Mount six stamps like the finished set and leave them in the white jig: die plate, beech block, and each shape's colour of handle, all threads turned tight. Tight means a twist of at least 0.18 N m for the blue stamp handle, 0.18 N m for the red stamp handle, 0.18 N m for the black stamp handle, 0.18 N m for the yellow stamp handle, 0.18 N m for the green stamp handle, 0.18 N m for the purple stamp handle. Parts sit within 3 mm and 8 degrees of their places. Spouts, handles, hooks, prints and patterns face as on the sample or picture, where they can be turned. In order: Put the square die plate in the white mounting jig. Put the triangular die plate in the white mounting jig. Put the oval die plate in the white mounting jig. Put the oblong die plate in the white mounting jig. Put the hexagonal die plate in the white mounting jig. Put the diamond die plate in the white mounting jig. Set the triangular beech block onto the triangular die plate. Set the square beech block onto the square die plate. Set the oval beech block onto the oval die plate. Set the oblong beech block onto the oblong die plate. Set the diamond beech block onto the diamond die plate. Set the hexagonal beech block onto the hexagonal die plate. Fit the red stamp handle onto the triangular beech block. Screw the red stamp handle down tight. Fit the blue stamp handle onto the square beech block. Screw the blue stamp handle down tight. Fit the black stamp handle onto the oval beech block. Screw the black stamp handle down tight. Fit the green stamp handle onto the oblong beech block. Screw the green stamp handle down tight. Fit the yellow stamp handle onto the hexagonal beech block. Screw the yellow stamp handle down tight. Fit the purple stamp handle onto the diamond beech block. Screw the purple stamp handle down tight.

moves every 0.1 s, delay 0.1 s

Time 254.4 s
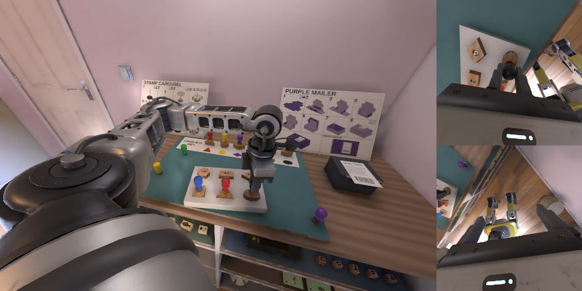C535 R576516240500600500564500423110e587482171 L527591323500600500487500401025e460543347 E550535

hold
hold
L500500500500500500510
L500500500500500500509
L500500500500498500500
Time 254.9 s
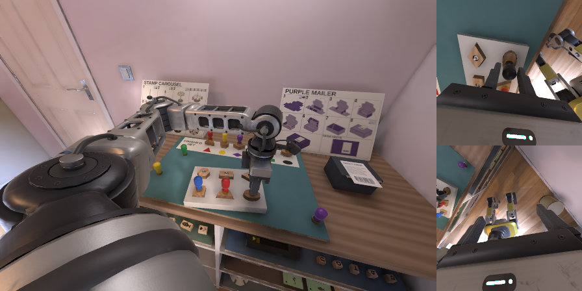C535 R576516240500600500564500423110e587482171 L527591323500600500483500401034e460543347 E550535

L500500500500480500500
L500500500500456500500
L500500500500443500500
L500500500500440500500
L500500500500439500500
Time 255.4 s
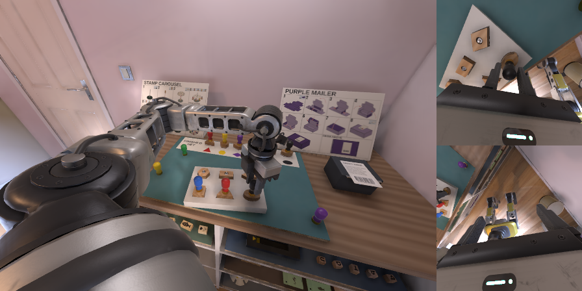C535 R576516240500600500564500423110e587482171 L527591323500600500555500416034e460544346 E550535

L500500500500439500500e501500500
L500500500500439500500
L500500500500439500500
L500500500500439500500
L500500500500439500500e501498500
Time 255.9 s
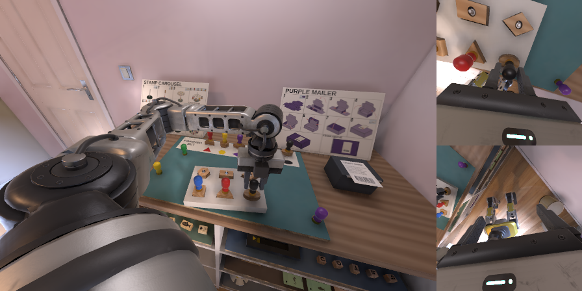C535 R576516240500600500564500423110e587481171 L528591323500600500599500512034e460545346 E550535

L500500500500439500500
L500500500500439500500
L500500500500439500500
L500500500500439500500
L500500500500439500500
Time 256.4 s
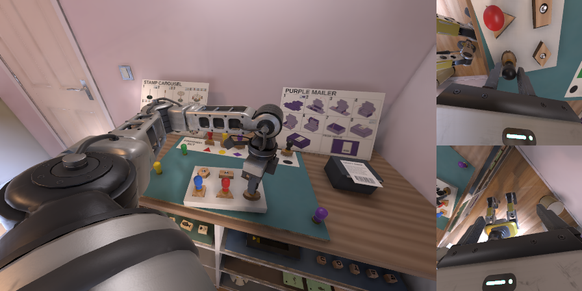C535 R576516240500600500564500423110e587481171 L527591323500600500533500594034e460545346 E550535

L500500500500439500500
L500500500500439500500
L500500500500439500500e500498500
L500500500500439500500
L500500500500439500500
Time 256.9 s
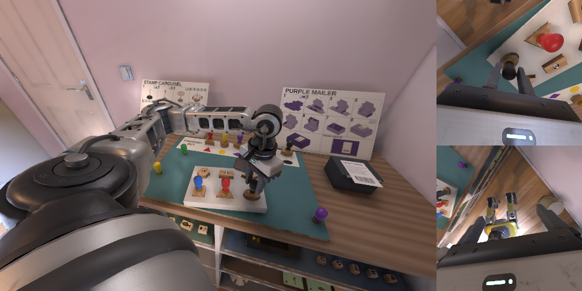C535 R576516240500600500564500423110e587481171 L528591323500600500430500571034e460545346 E550535

L500500500500439500500
L500500500500439500500
L500500500500439501500
L500500500500439501500
L500500500500439500500e500499500
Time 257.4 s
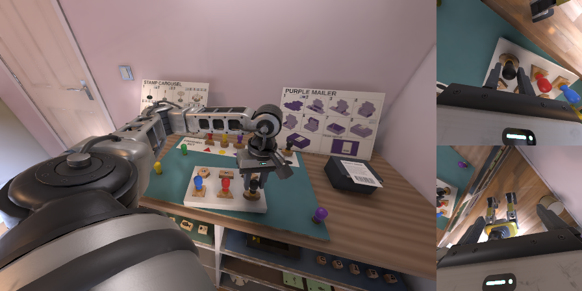C535 R576516240500600500564500423110e587481171 L528591323500600500405500468034e460547346 E550535

L500500500500441500482
L500500500500459500500
L500500500500482500500
hold
L500500500500502500500
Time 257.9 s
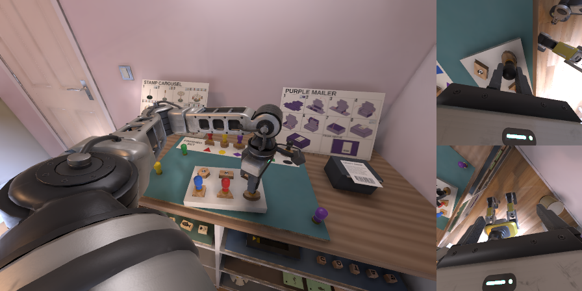C535 R576516240500600500564500423110e587481171 L527591323500600500440500420025e460547346 E550535

L500500500500521500500
L500500500500544500500
L500500500500557500500
L500500500500560500500
L500500500500561500500e499495501
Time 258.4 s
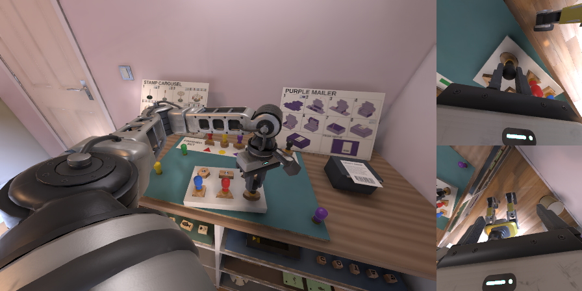C535 R576516240500600500564500423110e587481171 L528591323500600500402500483025e460547346 E550535

L500500500500561500500
L500500500500561500500
L500500500500561500500
L500500500500561500500
L500500500500561500500
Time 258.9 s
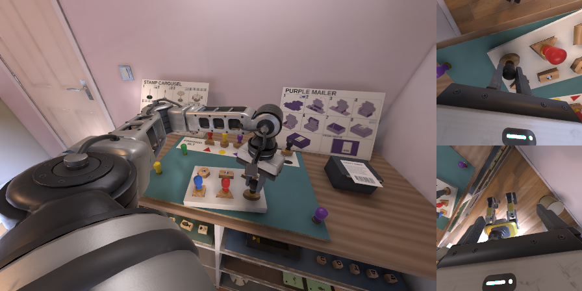C535 R576516240500600500564500423110e587481171 L528591323500600500441500581025e460545346 E550535

L500500500500561500500
L500500500500561500500
L500500500500561500500e498496501
L500500500500561500500
L500500500500561500500
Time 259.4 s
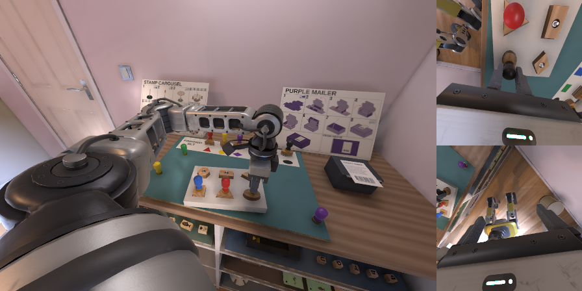C535 R576516240500600500564500423110e587481171 L528591323500600500547500589025e460544347 E550535

L500500500500561500500
L500500500500561500500
L500500500500561500500
L500500500500561500500
L500500501500561500500e500497500
